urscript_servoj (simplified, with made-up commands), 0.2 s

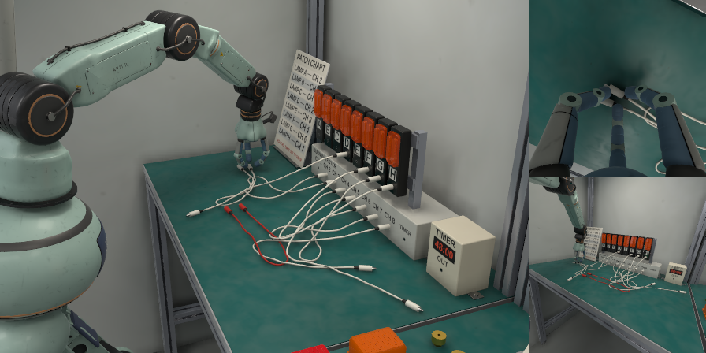R joints -32 65 55 5 46 126, 543 402 29, 2 17 -98, -12 -98 -18, 24, tips 0 -20 147, 17 10 146, -17 10 146. Torso joints 280. Base. Camera 23 -1136 681, 32 86 -40, 94 -35 -2
servoj([-0.5623, 1.1421, 0.9666, 0.0899, 0.8087, 2.1911])
rq_move(212)
set_thumb([0.000, -0.020, 0.147])
set_index([0.017, 0.010, 0.146])
set_middle([-0.017, 0.010, 0.146])
set_torso([0.280])
set_base([0.000, 0.000, 0.0000])

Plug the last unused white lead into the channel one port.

servoj([-0.5626, 1.1426, 0.9650, 0.0899, 0.8087, 2.1921])
set_index([0.018, 0.010, 0.146])
set_base([0.000, 0.000, 0.0001])
